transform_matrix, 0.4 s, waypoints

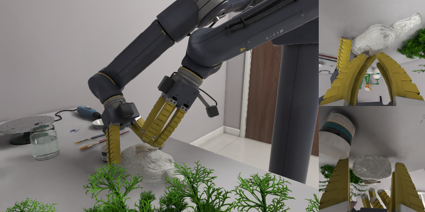R 629 -378 26, 22 60 -77, -94 34 0, 108. L 634 -336 96, 36 -44 -82, 78 62 1, 23. Camera 1001 -91 281, -84 -49 -24, -50 86 -3
right matrix: -0.264 -0.939 0.219 0.629 -0.719 0.343 0.605 -0.378 -0.643 0.003 -0.766 0.026; gripper: 0.108
left matrix: -0.506 0.784 0.360 0.634 0.645 0.621 -0.445 -0.336 -0.572 0.007 -0.820 0.096; gripper: 0.023

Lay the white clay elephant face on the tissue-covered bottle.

right matrix: -0.262 -0.940 0.219 0.629 -0.720 0.342 0.604 -0.379 -0.642 0.000 -0.766 0.027; gripper: 0.110
left matrix: -0.507 0.785 0.357 0.612 0.646 0.620 -0.446 -0.272 -0.571 0.004 -0.821 0.119; gripper: 0.021
